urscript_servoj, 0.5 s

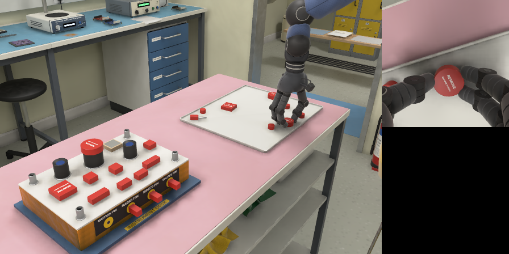R joints 83 72 -116 107 -60 -11 56, 563 -551 26, -1 0 -100, 41 91 0, 31, tips 0 -25 176, 15 29 178, -15 29 178. Torso joints 903. Base. Camera 108 608 616, 54 -70 -46, -79 -61 0
servoj([1.4560, 1.2626, -2.0314, 1.8717, -1.0413, -0.1921, 0.9833])
rq_move(202)
set_thumb([0.000, -0.025, 0.176])
set_index([0.015, 0.029, 0.178])
set_middle([-0.015, 0.029, 0.178])
set_torso([0.903])
set_base([0.000, 0.000, 0.0000])

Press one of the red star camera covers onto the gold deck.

servoj([1.4879, 1.2563, -1.9986, 1.9175, -1.1101, -0.1879, 1.0490])
rq_move(227)
set_thumb([0.000, -0.003, 0.167])
set_index([0.015, 0.010, 0.172])
set_middle([-0.015, 0.009, 0.172])
set_base([0.000, 0.000, -0.0003])
